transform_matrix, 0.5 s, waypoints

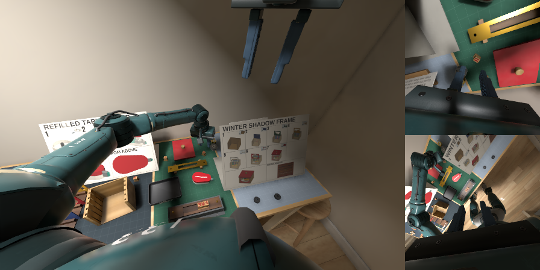R 352 -9 536, 1 1 -100, -21 -98 -1, 34. L 583 140 89, 14 -9 -99, 5 100 -8, 33. Base. Head 15 43. Camera 109 22 608, 70 20 -68, 27 -96 0
right matrix: 0.978 -0.209 0.006 0.352 -0.209 -0.978 0.005 -0.009 0.005 -0.006 -1.000 0.536; gripper: 0.034
left matrix: -0.989 0.048 0.138 0.583 0.036 0.996 -0.088 0.140 -0.141 -0.082 -0.987 0.089; gripper: 0.033
base: 0.000 0.000 0.000
head: 0.270 0.751

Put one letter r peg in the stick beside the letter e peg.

right matrix: 0.978 -0.210 0.006 0.352 -0.210 -0.978 0.005 -0.009 0.005 -0.006 -1.000 0.536
left matrix: -0.895 0.416 0.163 0.579 0.409 0.909 -0.077 0.145 -0.180 -0.002 -0.984 0.054
